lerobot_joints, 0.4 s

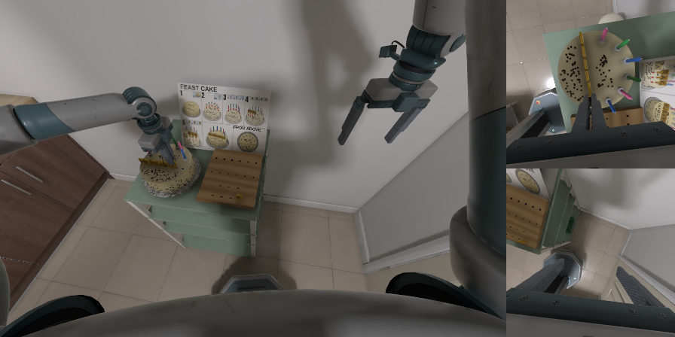R joints 141 -16 144 121 -129 -45 -63, 491 -347 333, -1 0 -100, 0 -100 0, 128. L joints 83 48 -98 100 83 -78 131, 606 291 136, 0 0 -100, 98 -22 0, 5. Torso joints 855. Base. Camera 130 -3 711, 59 -4 -81, -6 -100 0
{"right_j1.pos": 141.4, "right_j2.pos": -16.4, "right_j3.pos": 144.4, "right_j4.pos": 121.4, "right_j5.pos": -129.3, "right_j6.pos": -44.5, "right_j7.pos": -62.8, "right_grip.pos": 100, "left_j1.pos": 83.2, "left_j2.pos": 47.7, "left_j3.pos": -97.7, "left_j4.pos": 100.2, "left_j5.pos": 82.8, "left_j6.pos": -78.4, "left_j7.pos": 131.0, "left_grip.pos": 4, "t1.pos": 854.9, "forward.pos": 0.0, "left.pos": 0.0, "turn_left.pos": 0.0}

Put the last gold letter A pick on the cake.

{"right_j1.pos": 141.4, "right_j2.pos": -16.4, "right_j3.pos": 144.4, "right_j4.pos": 121.4, "right_j5.pos": -129.3, "right_j6.pos": -44.6, "right_j7.pos": -62.8, "right_grip.pos": 100, "left_j1.pos": 82.1, "left_j2.pos": 47.4, "left_j3.pos": -97.9, "left_j4.pos": 99.6, "left_j5.pos": 82.0, "left_j6.pos": -77.5, "left_j7.pos": 130.9, "left_grip.pos": 0, "t1.pos": 854.9, "forward.pos": 0.0, "left.pos": 0.0, "turn_left.pos": 0.0}
